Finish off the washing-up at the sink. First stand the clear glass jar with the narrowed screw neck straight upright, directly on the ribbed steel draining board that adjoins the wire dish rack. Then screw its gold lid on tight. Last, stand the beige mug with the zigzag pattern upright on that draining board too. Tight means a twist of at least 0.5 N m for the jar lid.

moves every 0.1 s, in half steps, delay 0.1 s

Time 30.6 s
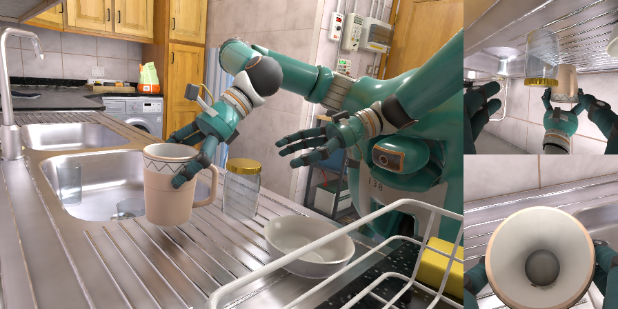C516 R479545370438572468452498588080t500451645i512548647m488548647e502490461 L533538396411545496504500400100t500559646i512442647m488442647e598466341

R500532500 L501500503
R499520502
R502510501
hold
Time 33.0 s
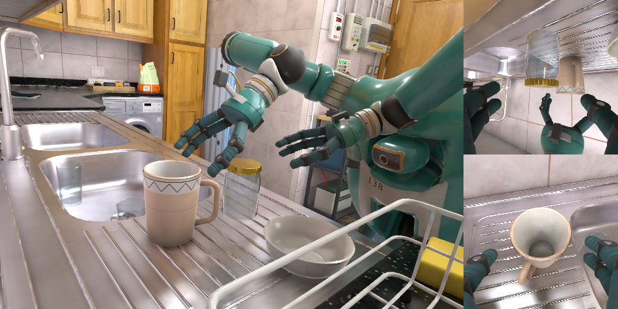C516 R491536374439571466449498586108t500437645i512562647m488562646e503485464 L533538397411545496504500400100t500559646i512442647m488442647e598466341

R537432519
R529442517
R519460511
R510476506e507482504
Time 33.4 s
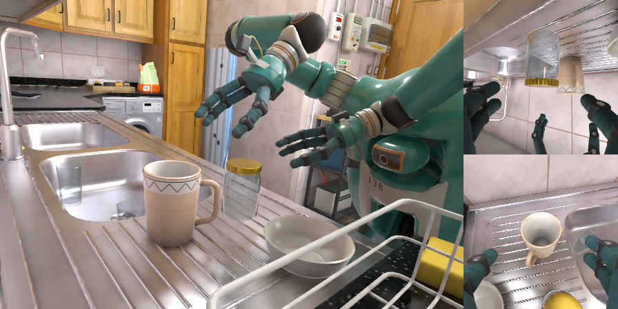C516 R498522378439571466449498586108t500437645i512562647m488562646e505478467 L533538397411545496504500400100t500559646i512442647m488442647e598466341

R505490503
hold
hold
hold
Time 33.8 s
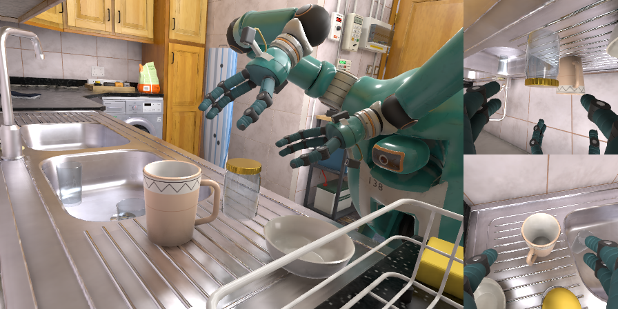C516 R499520378439571466449498586108t500437645i512562647m488562646e506476467 L533538397411545496504500400100t500559646i512442647m488442647e598466341

hold
hold
hold
hold
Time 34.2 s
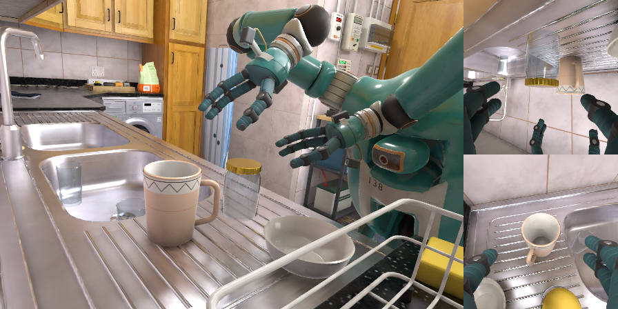C516 R499520378439571466449498586108t500437645i512562647m488562646e506476467 L533538397411545496504500400100t500559646i512442647m488442647e598466341

hold
hold
hold
hold
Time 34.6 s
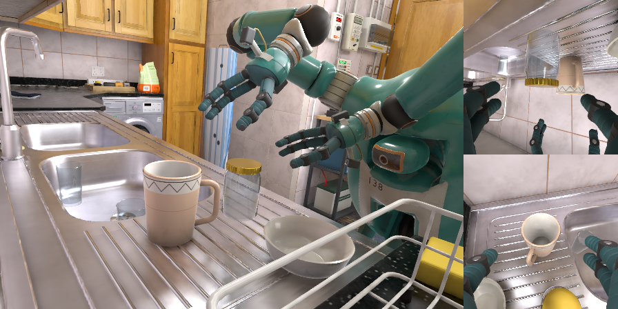C516 R499520378439571466449498586108t500437645i512562647m488562646e506476467 L533538397411545496504500400100t500559646i512442647m488442647e598466341

done
